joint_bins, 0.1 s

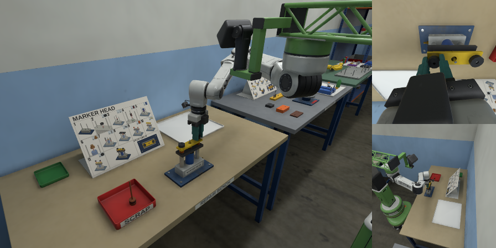R joints 19 96 -107 140 81 -75 -78, 616 237 976, 0 0 -100, -33 94 0, 27. Torso joints 464. Base. Camera -83 773 1484, 74 -50 -45, -56 -83 0

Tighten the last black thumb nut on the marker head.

129 125 130 128 127 124 171 0 128 128 128 128
